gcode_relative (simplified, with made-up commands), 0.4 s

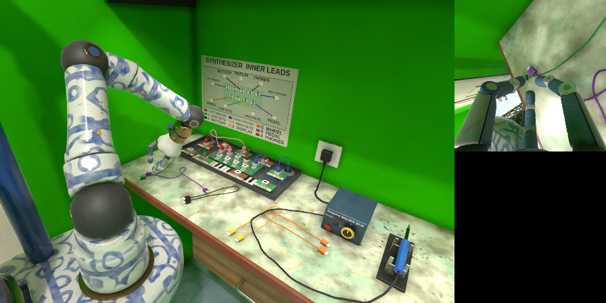R 332 311 940, -33 51 -79, 44 -66 -61, 21, tips 0 -18 147, 16 9 147, -16 9 147. Base. Camera -34 -445 1427, 61 63 -47, 73 -68 3

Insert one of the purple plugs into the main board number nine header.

G91 G1 X-10.2 Y24.1 Z-20.7 A6.0 B4.4 C1.7 S21.1
